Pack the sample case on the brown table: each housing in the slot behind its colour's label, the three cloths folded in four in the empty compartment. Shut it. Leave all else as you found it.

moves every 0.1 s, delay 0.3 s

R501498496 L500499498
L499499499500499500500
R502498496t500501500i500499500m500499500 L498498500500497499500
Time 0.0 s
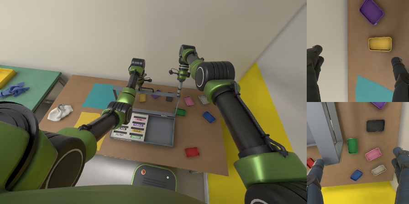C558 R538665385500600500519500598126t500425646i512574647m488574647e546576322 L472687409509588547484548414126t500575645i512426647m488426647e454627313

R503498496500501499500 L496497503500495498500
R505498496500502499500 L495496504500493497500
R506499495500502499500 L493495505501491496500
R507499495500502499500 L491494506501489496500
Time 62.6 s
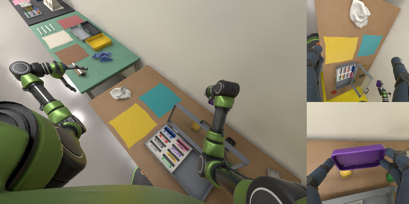C558 R589656351554583514565469431091t500446645i512558646m488550647e557647258 L382637376550584522553451569126t500575645i512426647m488426647e401630294

R453490495513504491500
R453490494513504492500
R454491494514503492500
R455491493514502492500
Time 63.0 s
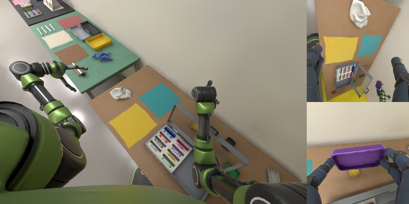C558 R571652350566572522555473421091t500446645i512558646m488550647e550650249 L382637376550584522553451569126t500575645i512426647m488426647e401630294

R456492493514501493500
R458492492514501493500
R462492492514500494500
R466493493513500495500
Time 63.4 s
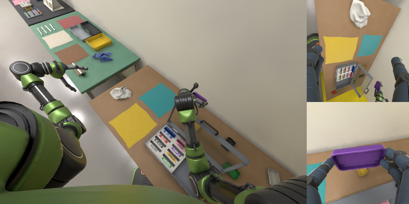C558 R556649349573562530551481416091t500446645i512558646m488550647e548651244 L382637376550584522553451569126t500575645i512426647m488426647e401631294

R470494494511499496500
R475495494509499496500
R480496495507499497500
R486496496505499498500
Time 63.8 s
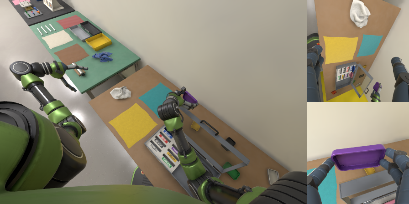C558 R543646347577551539549491413091t500446645i512558646m488550647e546651240 L382637376550584522553451569126t500575645i512426647m488426647e401631294

R492497497503499499500
hold
hold
hold
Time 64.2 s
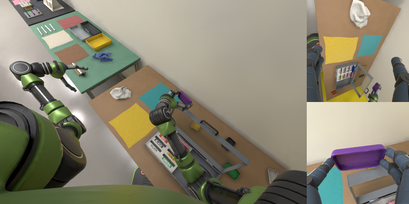C558 R536645346578545544550497414091t500446645i512558646m488550647e546651239 L382637376550584522553451569126t500575645i512426647m488426647e401631294

hold
hold
R501500498
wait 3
B497499501
B489495505
B478489510
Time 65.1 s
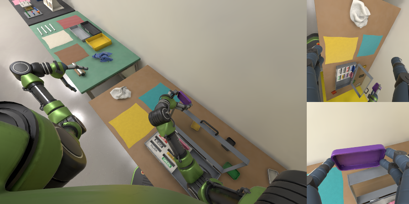C558 R535645345578544544551497414091t500446645i512558646m488550647e546651239 L382637376550584522553451569126t500575645i512426647m488426647e401631294

B467484514
B458479518
B451475521
B446473523
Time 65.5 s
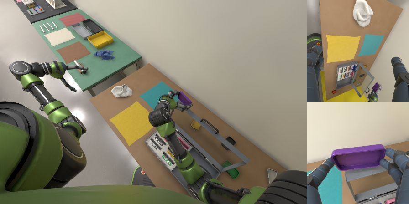C558 R536645344578545544550496414091t500446645i512558646m488550647e546651237 L382638374550584521553451570126t500575645i512426647m488426647e402630293

B445472524
B446472524
B449474523
B454477521
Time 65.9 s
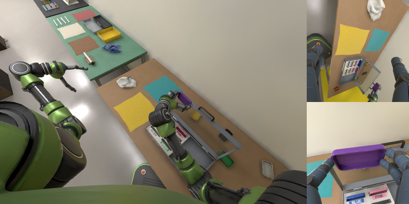C558 R535644345578544544551497414091t500446645i512558646m488550647e546651242 L382637375550584522553450569126t500575645i512426647m488426647e401631298

B462481517
B471486513
B481491508
hold
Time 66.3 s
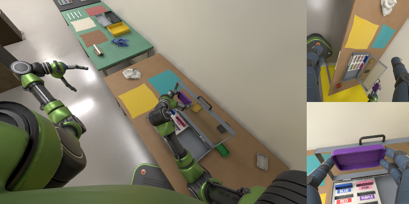C558 R535644346578544544551497414091t500446646i512558646m488550647e545651242 L382637377550584522553450569126t500575645i512426647m488426647e401630298

R500502504
hold
hold
hold
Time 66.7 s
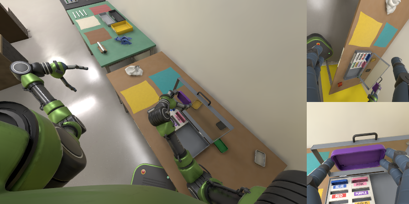C558 R535644346578544544551498414091t500446646i512558646m488550647e545651241 L382636377550584522553450569126t500575645i512426647m488426647e401631296

hold
hold
hold
hold
